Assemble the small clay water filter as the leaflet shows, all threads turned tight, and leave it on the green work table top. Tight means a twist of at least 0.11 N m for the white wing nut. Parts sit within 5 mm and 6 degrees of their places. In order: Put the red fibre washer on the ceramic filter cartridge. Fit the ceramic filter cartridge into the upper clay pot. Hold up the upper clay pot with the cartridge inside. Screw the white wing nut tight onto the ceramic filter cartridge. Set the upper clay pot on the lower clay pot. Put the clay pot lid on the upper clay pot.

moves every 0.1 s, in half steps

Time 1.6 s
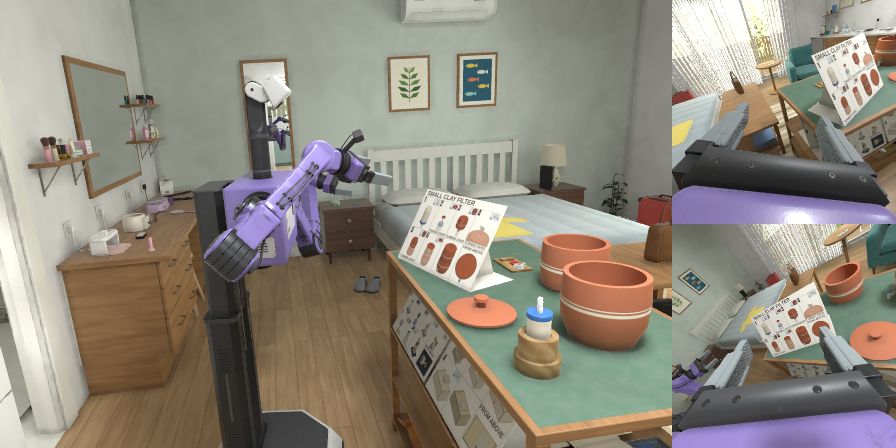C515 R529547570573529562549540423094e442575481 L517587748596516479474537411094e467638701

hold
R500494500 L500494500
R500480500e500480500 L500480500e499482502
R500460500e502462501 L500460500e501464503
R500444500e502446501 L500444500e501446503
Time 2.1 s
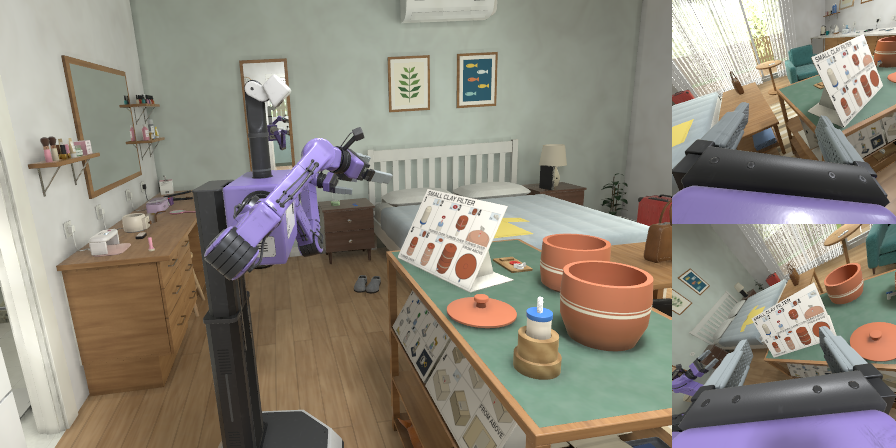C515 R529545570573529561549540423094e443573481 L517585748596516479474537411094e467636701

R500438500e502440501 L500438500e502440501
R498442499e498442499 L500442500e499440497
R500458500e496456500 L500458500e498452495
hold
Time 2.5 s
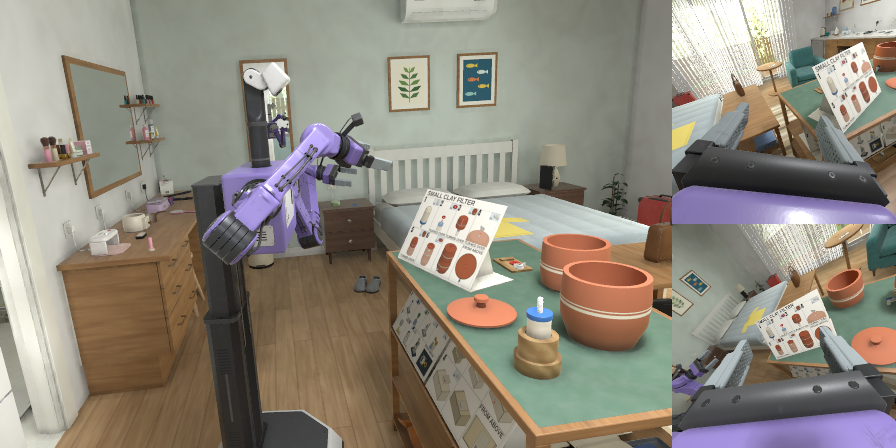C515 R529536570573529561549540423094e443564481 L517576748596516479474537411094e467628701

hold
hold
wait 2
L499498502
L500496509499496497500
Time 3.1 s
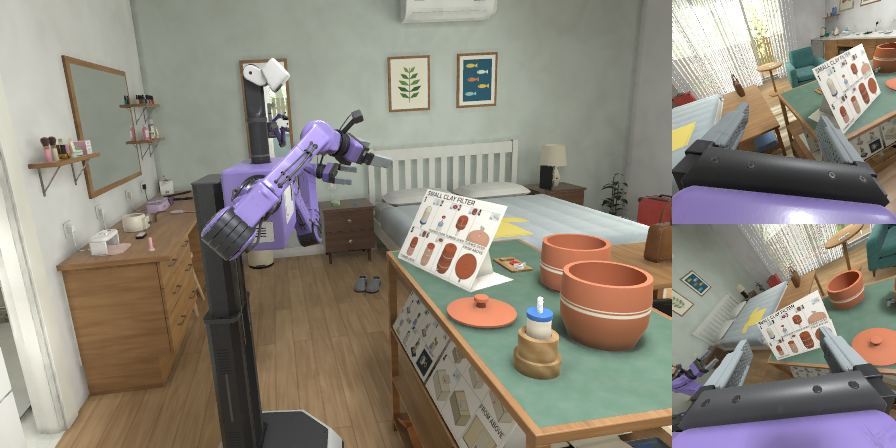C515 R529535570573529562549540423094e442563481 L517575748596516479474537411094e467626701

L502490521500492496500
L505482537498484490500
L506474555497476488500
L506466575495466482500
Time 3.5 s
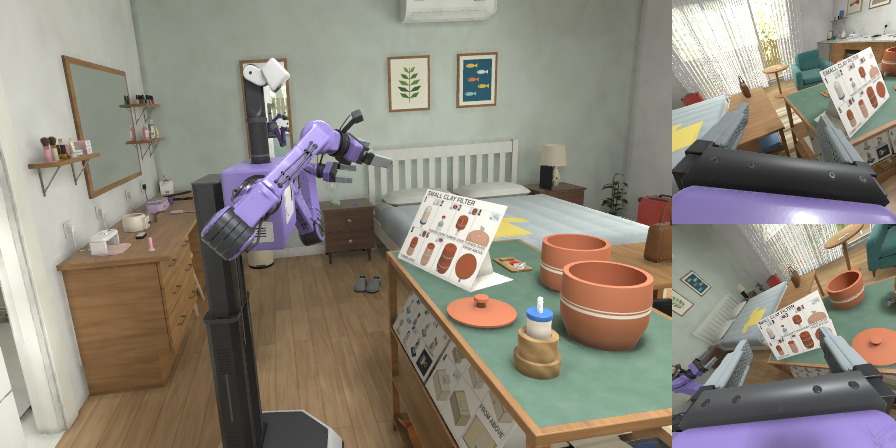C515 R529535570573529561549540423094e442562481 L518573753598512484481537409094e470625701

L502458595492458479500
L496452612488452473500e568466504
L487446628485446469500e575456505
L478444643481438465500e583446504
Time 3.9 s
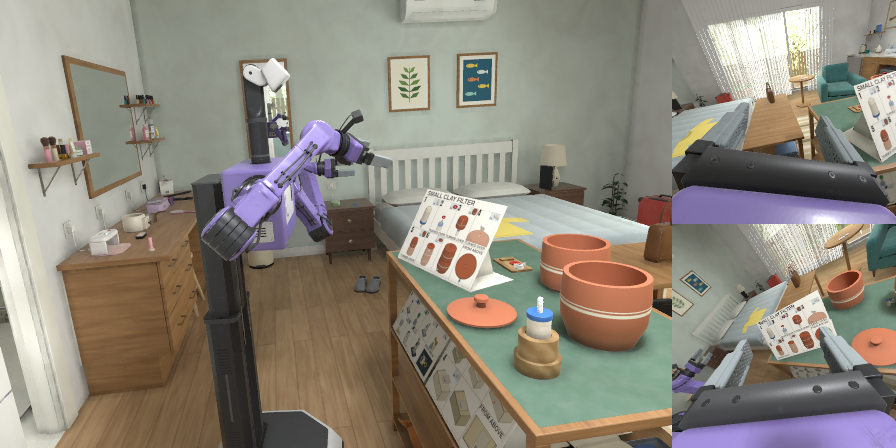C515 R529535570573529561549540423094e442563481 L518567767600500506505533406094e479620702

L463444657474432460500e591432501
L448452665469428458500
L436460668462426452500
L422474669457424450500
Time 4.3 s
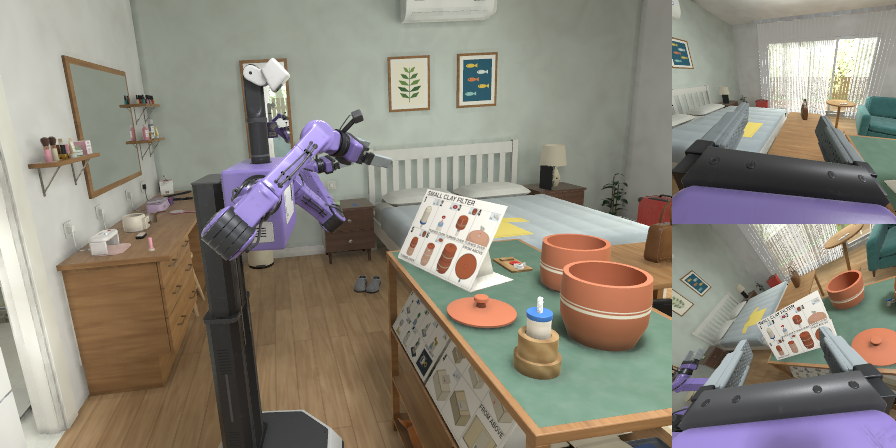C515 R529535570573529561549540423094e442563481 L512559791590484540542515411094e492610703

L413490665452424446500
L408510658446426443500
L407530645440428443500
L412550629436430441500e566344503
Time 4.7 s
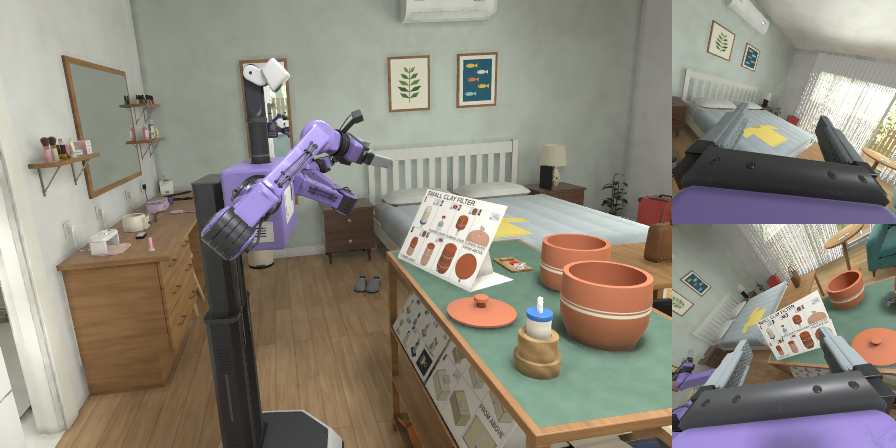C515 R529535570573529561549540423094e442563481 L499559815563476574571479432094e505592704

L422566612434434442500e553338504
L438578591431438443500e541326501
Re500500500 L456584570432442446500e523324503
L475586552432448446500
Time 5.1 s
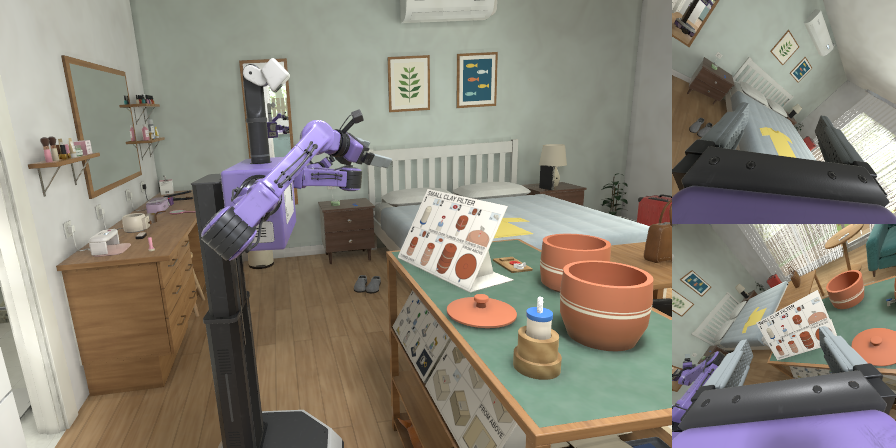C515 R529535570573529561549540423094e442563481 L488569830531491595574440470094e512569705

L493580534433452448500
L512570518436458452500
L524556504441464456500
L536540492445468460500
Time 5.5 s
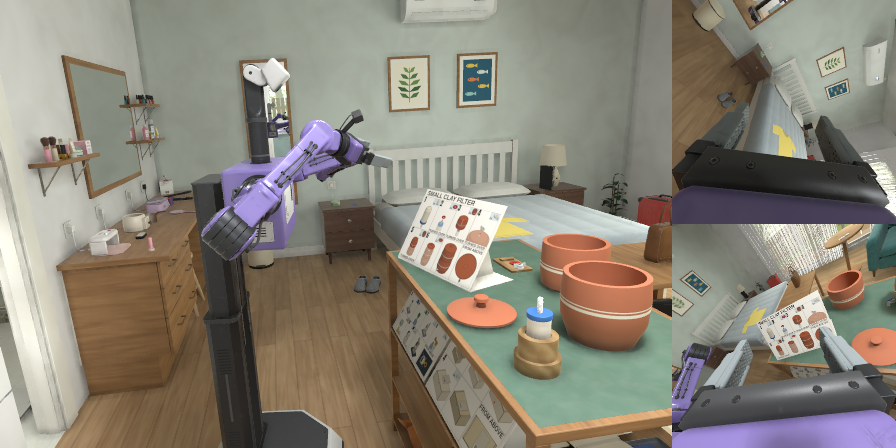C515 R529535571573529561549540423094e442563481 L488580835510517598558419508094e510545705

L543522486448472464500
L546506481453476468500
L545490478458480471500
L541478477466484474500
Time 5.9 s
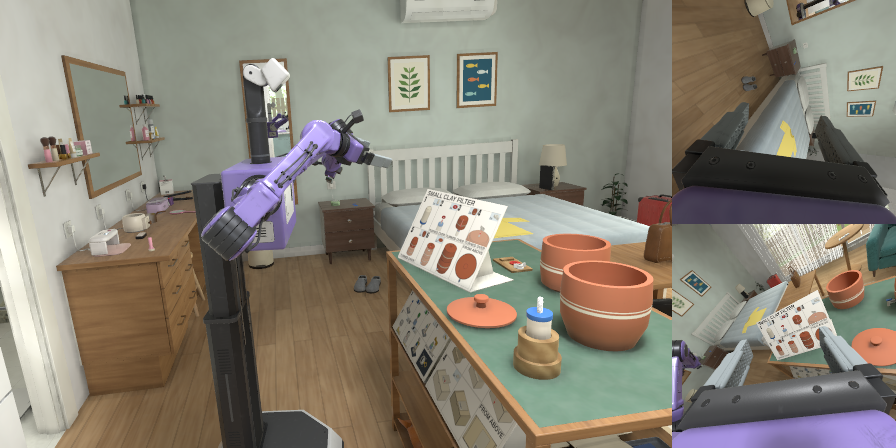C515 R529535570573529562549540423094e442563481 L495583832502540592541416536094e501525706

L537468477470486478500
L529462478474488480500
L526458481477488483500e429436508
L518458484482490486500e433446507
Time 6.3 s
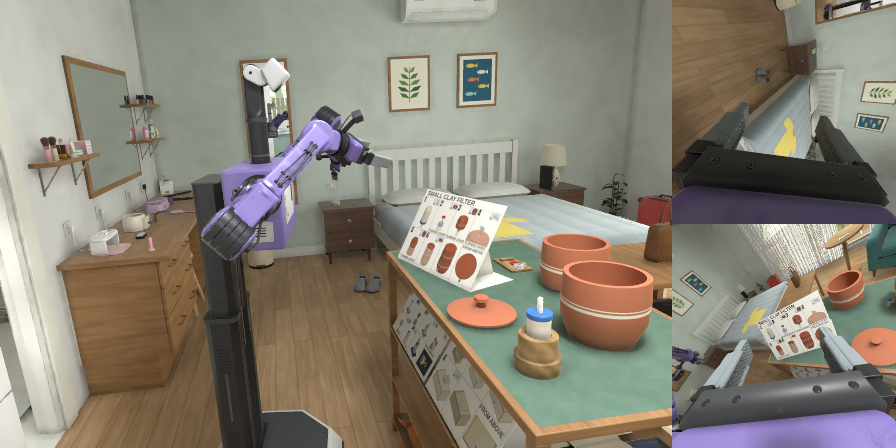C515 R529535570573529562549540423094e442563481 L500578829501552585528418550094e491512707

L514460489486492487500
L509466491489494491500
L505472494492494492500
L504480495
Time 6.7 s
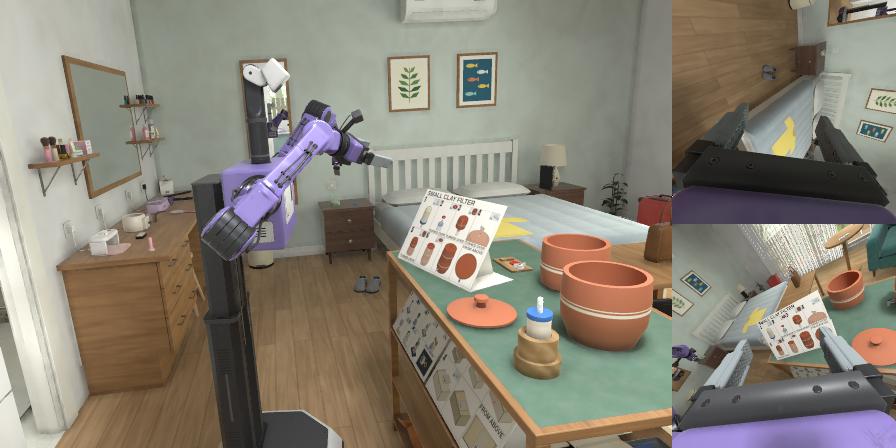C515 R529535570573529562549540423094e443563481 L501572827501558582522420556094e483506708

L502488496
hold
hold
hold
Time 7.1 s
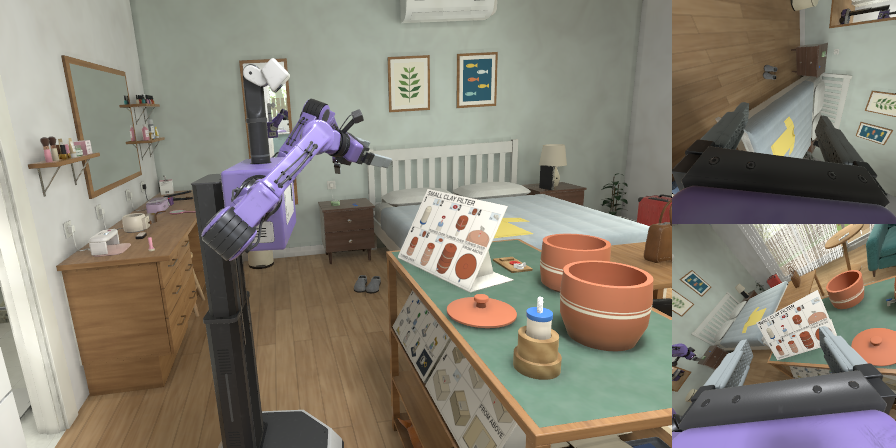C515 R529535570573529561549540423094e443563481 L502571827500558581520421557094e482506708

hold
B500500496
B500500486
B500500473
R500500496 L503498497 B500500459
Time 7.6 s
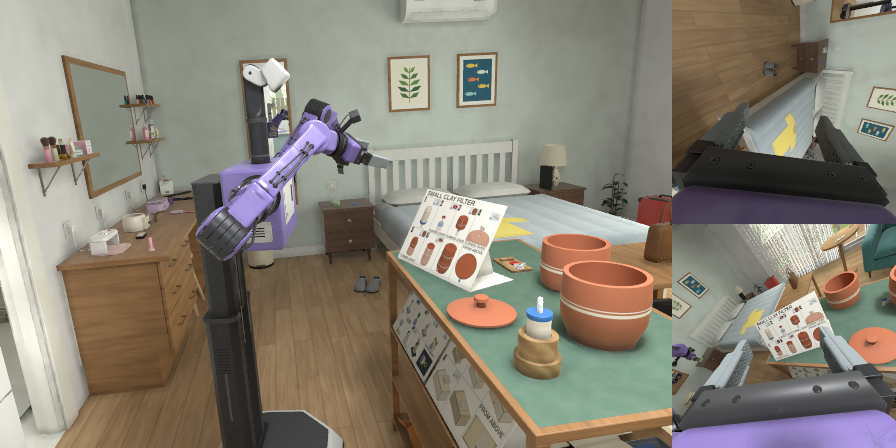C515 R527535567575529559547540421094e438563481 L508571825503559581522421557094e484506706

B500500447
R498500495 L504498495 B500500436
L503498497 B500500428
L503500497 B500500422
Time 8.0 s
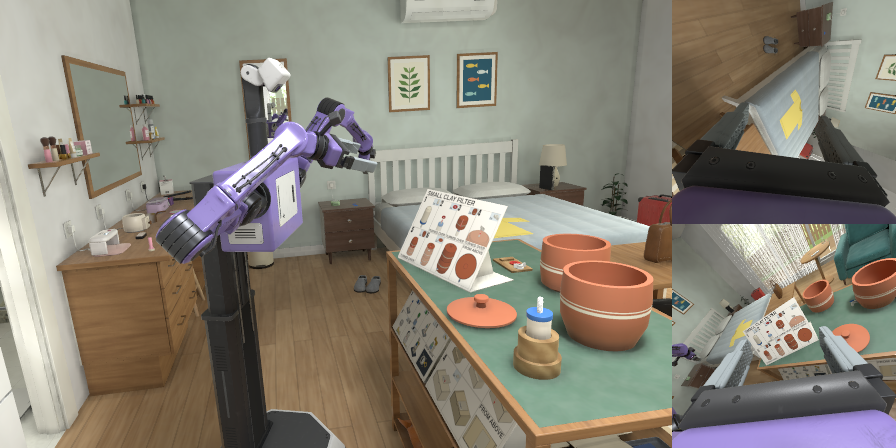C515 R518535551584529546533540414094e416563481 L542571808516558579531421552094e499506695

R498500499 B500500418
L501500498500502500500 B500500415
B500500415
B500500418
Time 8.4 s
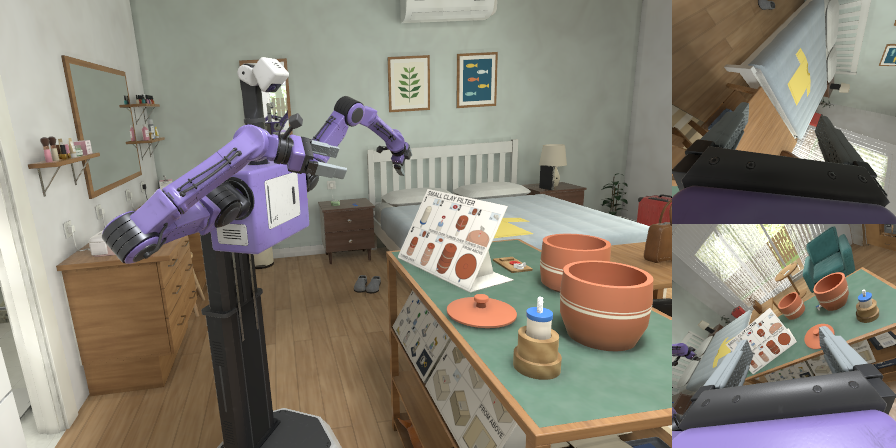C515 R501535532592529525512540409094e385563487 L583571776534558573542421543094e515506676

B500500424
B500500431
B500500440
L498500504 B500500450
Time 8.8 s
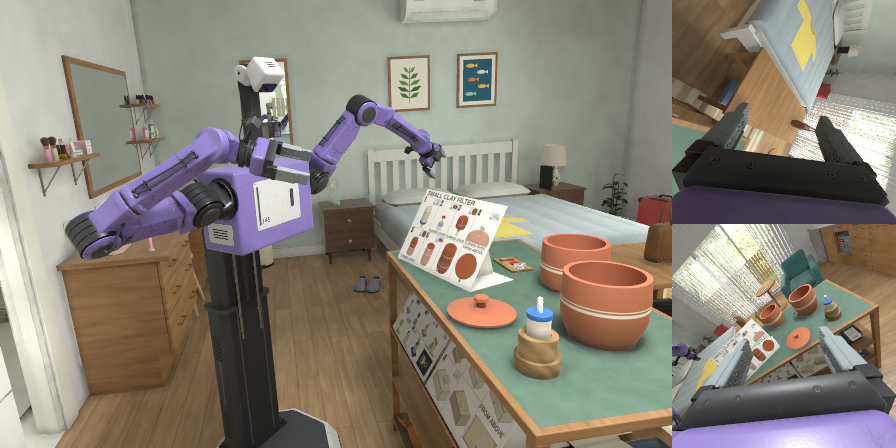C515 R483535519595529507495540408094e360563498 L611571742548558565550421534094e525506658

B500500463
R502500501 L498500504 B500500476
L498500505
R503500503 L498502505498498499500 B506500499
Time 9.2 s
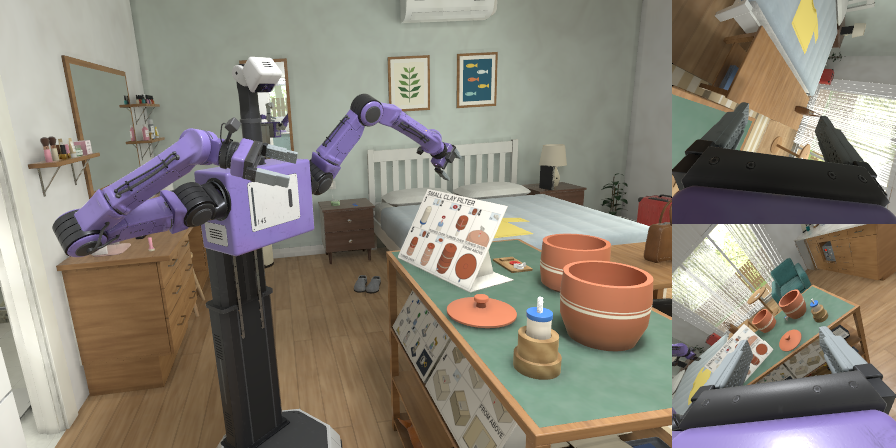C515 R475535515596529500488540409094e352563503 L620571728553558561553420530094e528505650

L499502506 B517500505
R504500500 B531500509
B543501513
B554501515
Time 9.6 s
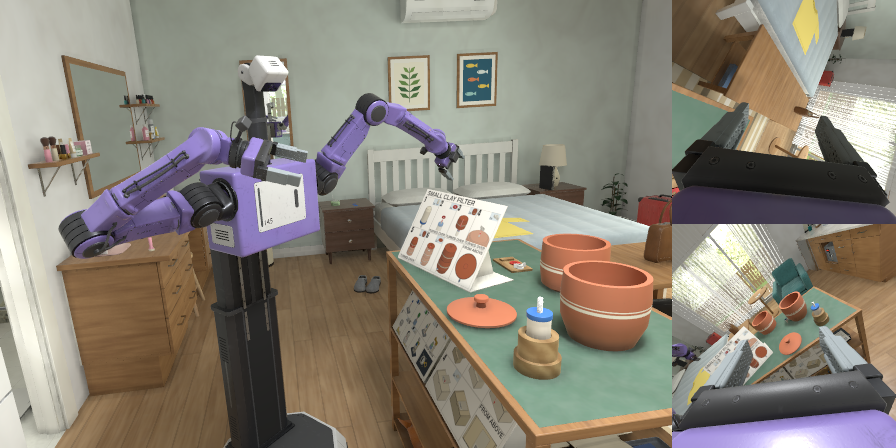C515 R484535510596529501489540409094e362563495 L625571727552559562551420532094e535505646

L507502494 B562501517
B568501517
B570501519
B570501519
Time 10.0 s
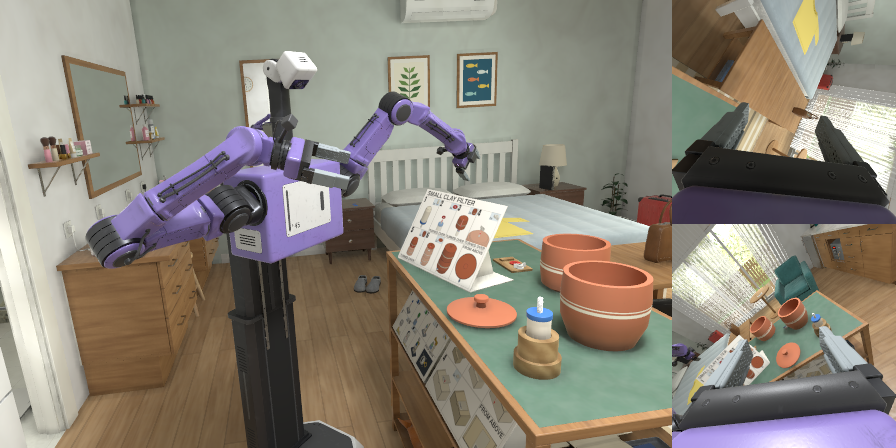C515 R510535496596529506494540408094e388563475 L640571719548559565550421535094e553505635

B568501518
B563501518
B555501515
B545501512
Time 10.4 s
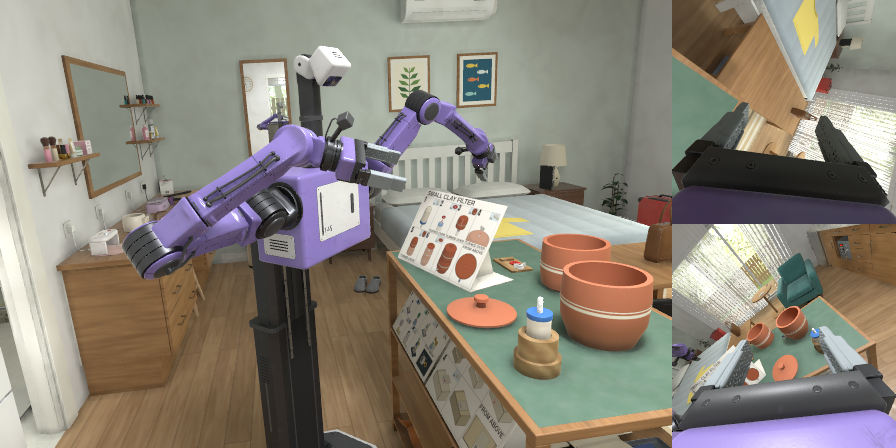C515 R536536483595529511498540408094e414563458 L655571712545559567548421537094e571505625

B533500508
B520500504
hold
hold
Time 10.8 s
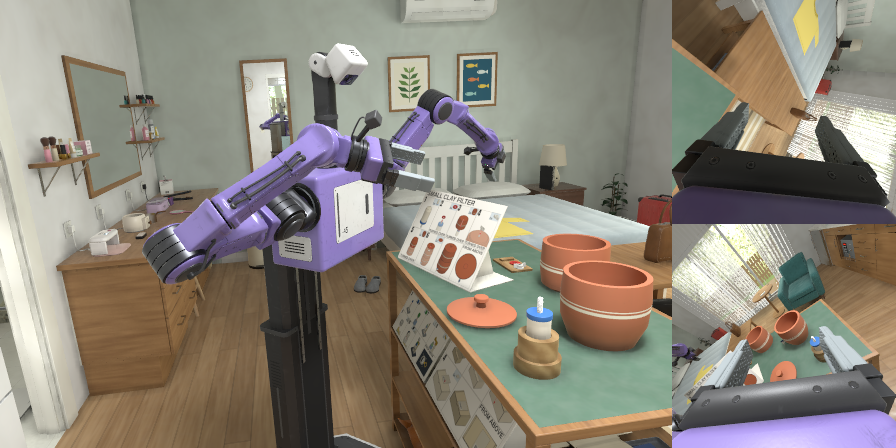C515 R546536479595529512500540408094e424563451 L661571710544559568548421538094e579506621

hold
hold
hold
hold
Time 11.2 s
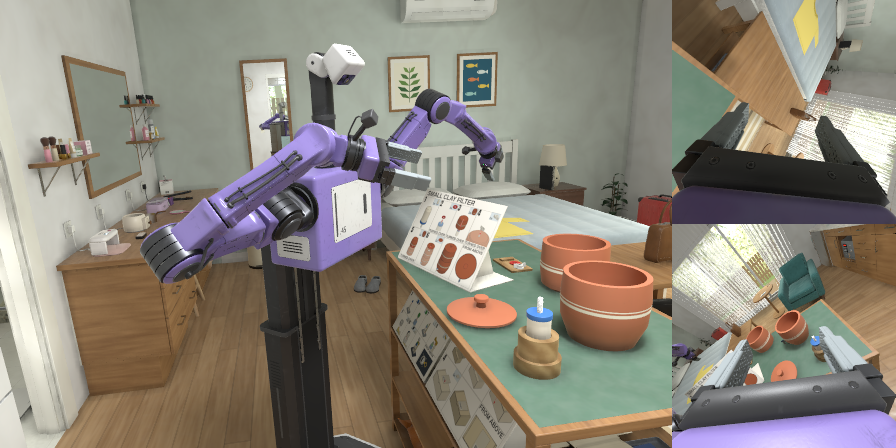C515 R544535480595529512500540408094e424563451 L659571711544559568547421538094e578505621

hold
hold
hold
hold
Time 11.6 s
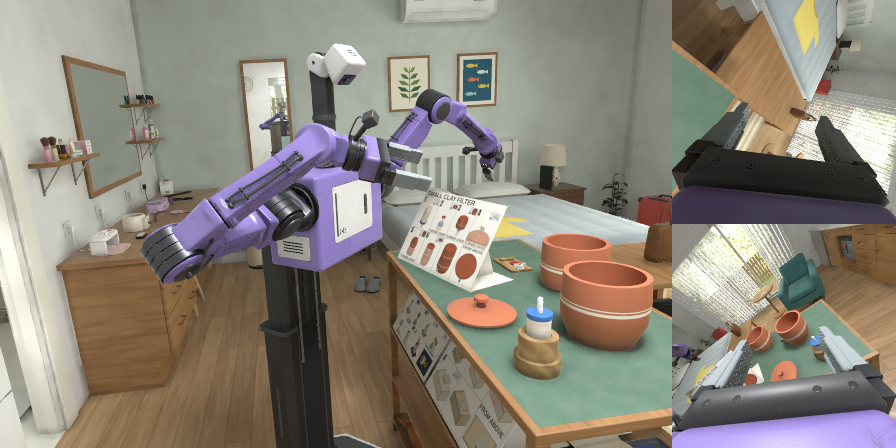C515 R544535480595529512500540408094e424563451 L659571711544559568547421538094e578505621

hold
L503516488498504505460
L502534477494508513500
L501560459491512525500
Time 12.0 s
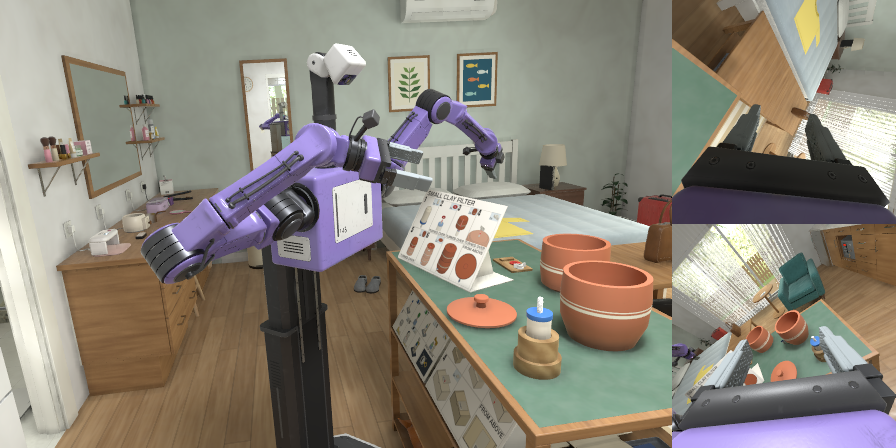C515 R545535480595529512500540408094e424563451 L660572710544560567550422538053e578505622

L503580444487518534500
L504594432485522539500
L503602425482524540500
L503602420481526542500
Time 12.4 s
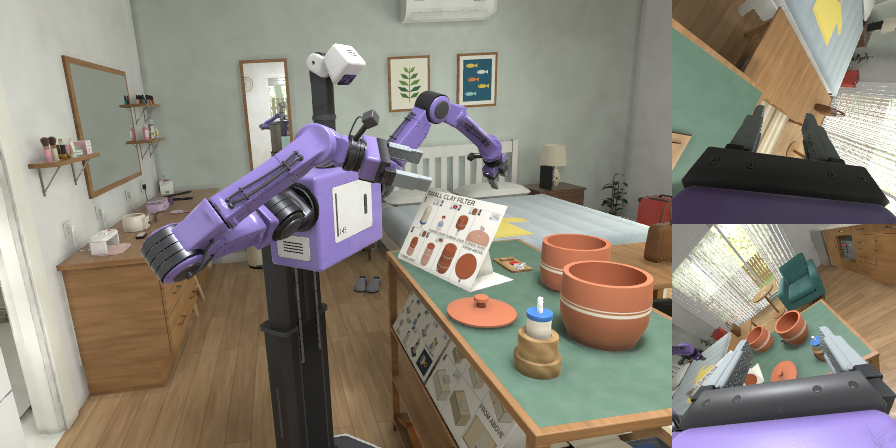C515 R545535480595529512500540408094e424563451 L660585701538572559566435537054e578506626

L499600419481528542500
L498596416479530541500
L497594413478530539500
L498592411477530536500
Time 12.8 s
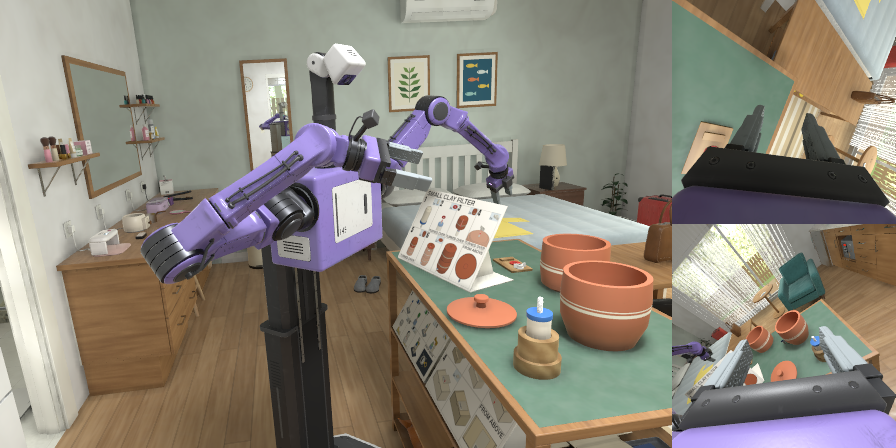C515 R545535480595529512500540408094e424563451 L660600689529584546583454532054e580509633

L498586411476530535500
L497576418477530531500
L496566426479528528500
L496562426478528525500
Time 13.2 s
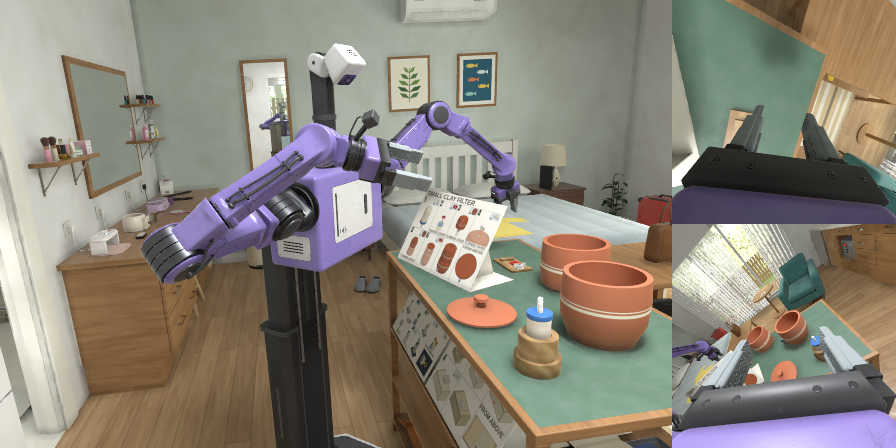C515 R545535480595529512500540408094e424563451 L660612676520592532593472522054e582514639

L496564421476530524500
L495566412473532525500
L497566409472534525500
L496564406472536525500
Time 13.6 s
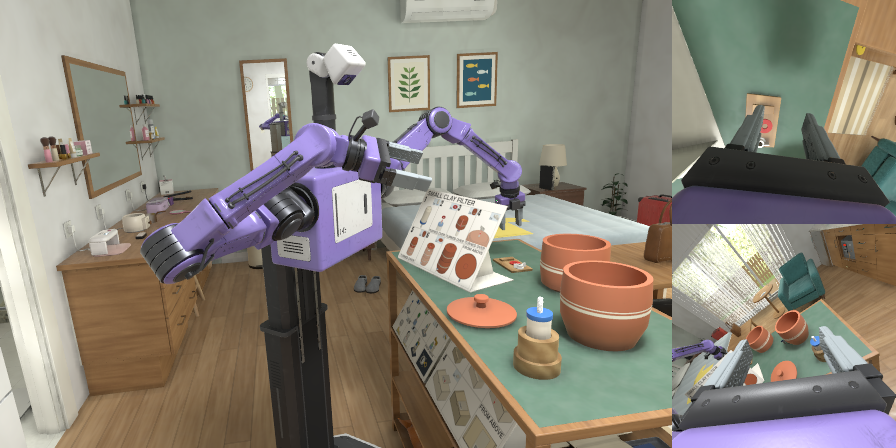C515 R544535480595529512500540408094e424563451 L659621664511598518599487510054e584520644

L495560408471536522500
L495552419474532519500
L495540432478526514500
L498526455484516511500
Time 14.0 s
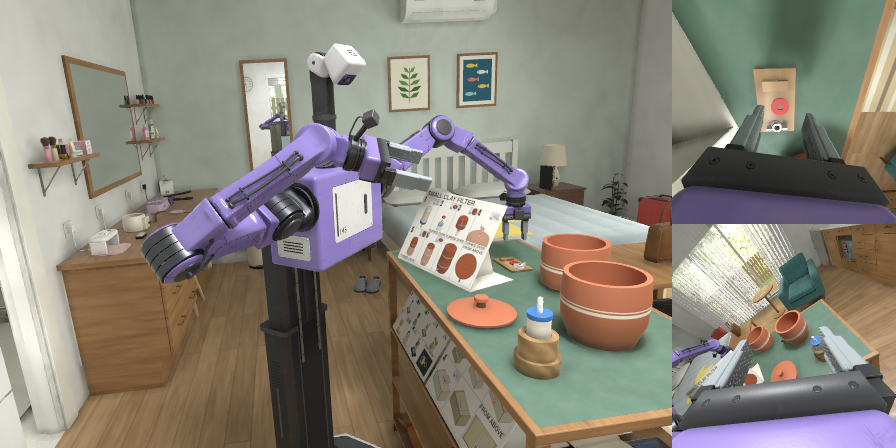C515 R545535480595529512500540408094e424563451 L659630652503600504600498494054e587528648

hold
L500506489495504502500
hold
hold
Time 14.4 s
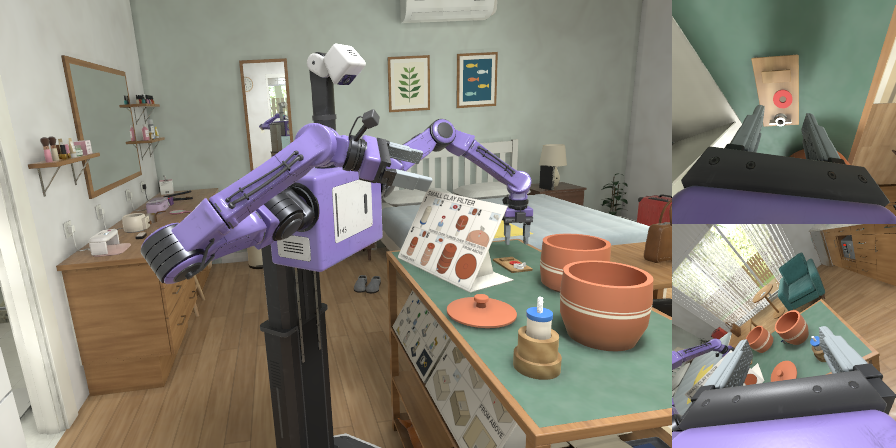C515 R545535480595529512500540408094e424563451 L658631649500600500599500490054e588530649

hold
L498516499
L496534498
L496558498
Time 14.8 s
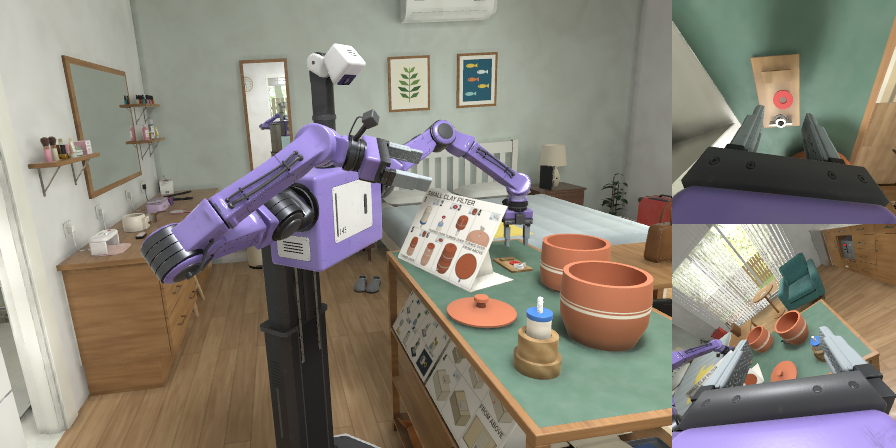C515 R544535480595529512500540408094e424563451 L658634648500600499599500490054e589531649

L496574498502500501500
L498580499
L500574500
L500562500
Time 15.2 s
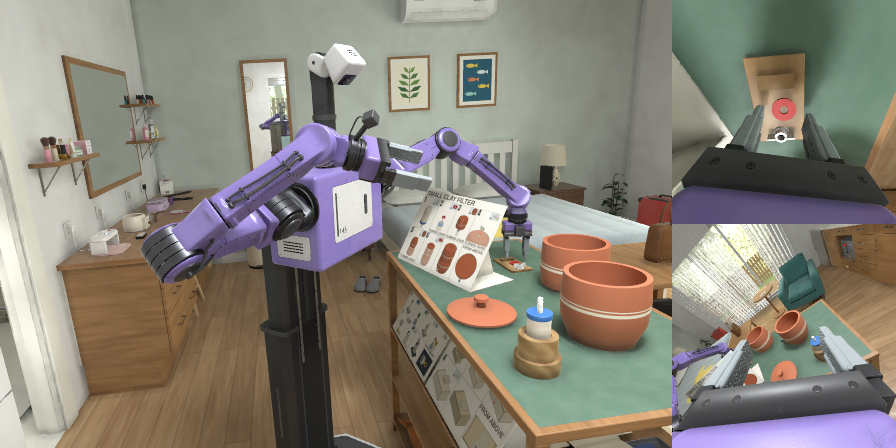C515 R545535480595529512500540408094e424563451 L658645648499600500599501490054e592537648

L500550500
L497534501
hold
L500508500
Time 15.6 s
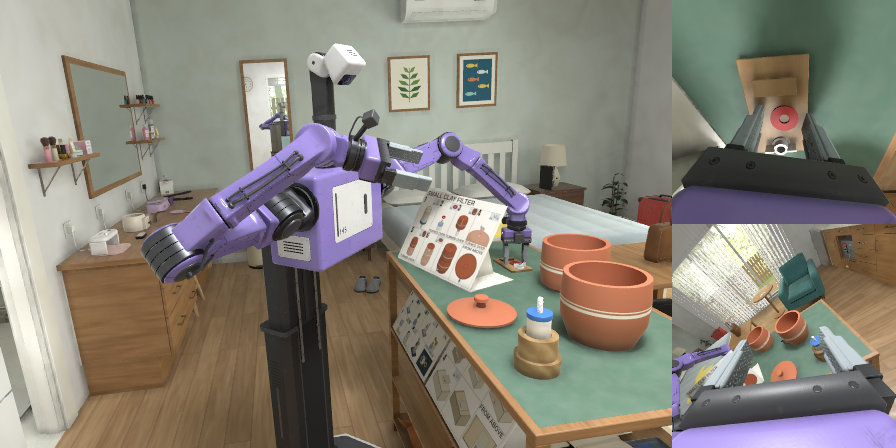C515 R545535480595529512500540408094e424563451 L658650648500600500599500490054e594541647

hold
hold
hold
L500500500500500500460
L500500500500500500460
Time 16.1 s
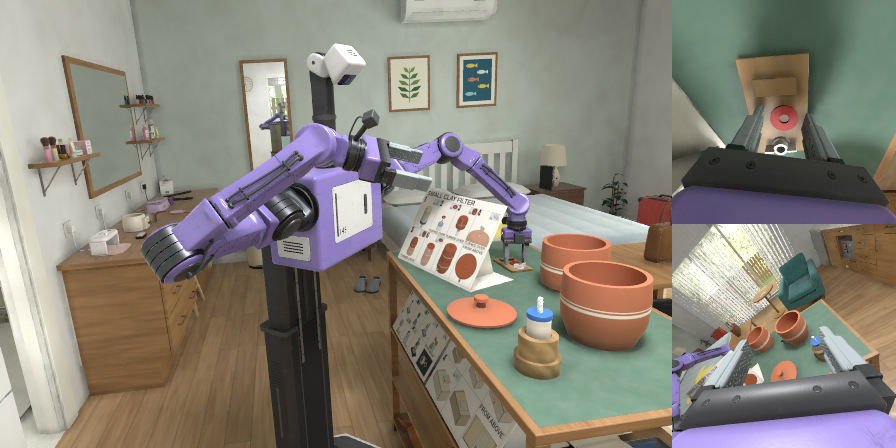C515 R545535480595529512500540408094e424563451 L658650648500600500599500490039e594541647

L500500500500500500461
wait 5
L500498500
L500484500
L500466500
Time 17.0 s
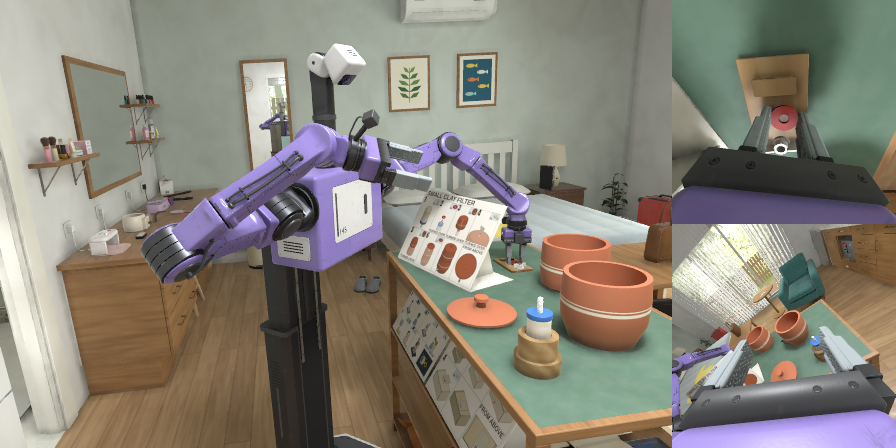C515 R545535480595529512500540408094e424563451 L658650648500600500599500490036e594541647

L499442497500502500500
L500422491500506500500
L502404477500512500500
L502390461500520500500
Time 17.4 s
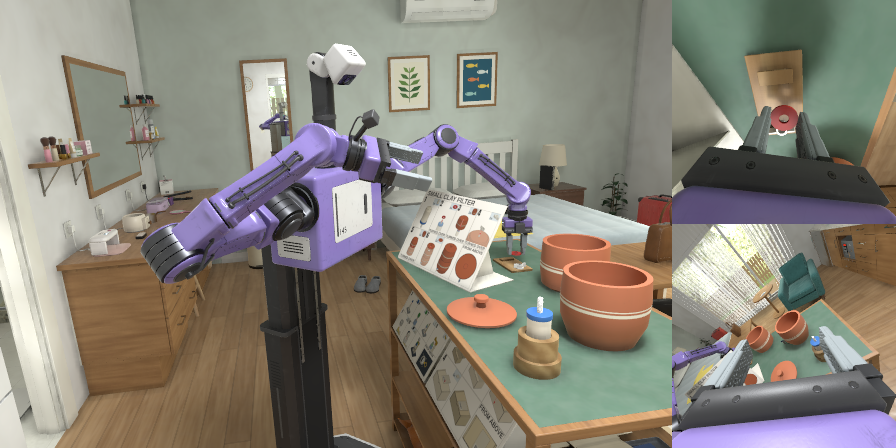C515 R545535480595529512500540408094e424563451 L658639647501600500599499487036e591535648

L503378444500528500500
L503372429499534502500
L504370418499540502500
L502370411499542502500e474446480
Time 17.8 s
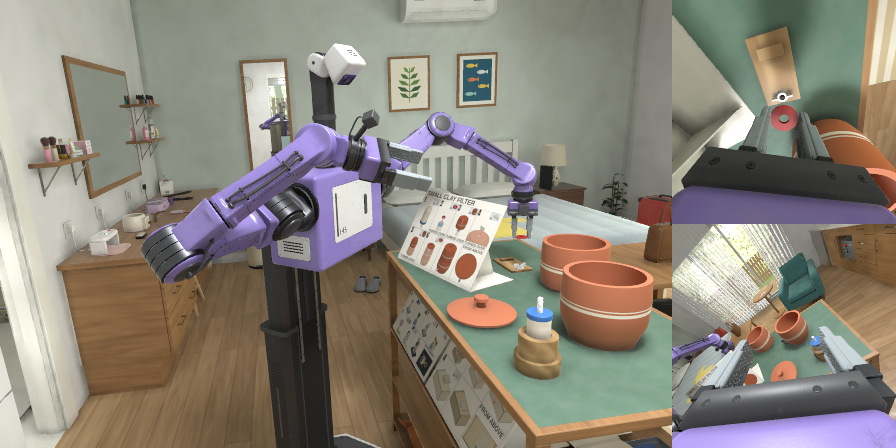C515 R545535480595529512500540408094e424563451 L659620637501600500595499470036e587524646

L501374404500546500500e477452479
L500380397502548501500
L497388389502552501500
L493396383502552501500
